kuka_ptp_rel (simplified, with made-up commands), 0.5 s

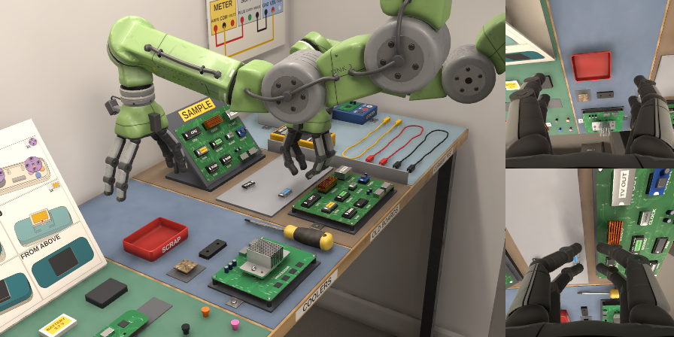R joints -24 -12 37 75 141 123 -22, 422 -24 67, -1 7 -100, -100 -8 0, 21, tips 18 -19 146, 18 18 146, -18 18 146, -18 -19 146. L joints 16 2 53 50 132 132 -154, 528 330 151, 0 0 -100, 0 -100 0, 126, tips 18 74 147, 18 -74 147, -18 -74 147, -18 74 147. Torso joints 834. Base. Camera -306 954 647, 61 -67 -43, -75 -66 -3

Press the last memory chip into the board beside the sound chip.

R: PTP_REL {A1 2.72, A2 22.26, A3 -11.57, A4 -16.52, A5 14.72, A6 -12.98, A7 7.02}
R: GRIP(21.8)
L: PTP_REL {A1 0.04, A2 -0.65, A3 0.50, A4 0.43, A5 -0.17, A6 0.28, A7 -0.22}
SET_base({forward -0.4, left -0.1, turn_left -0.01})
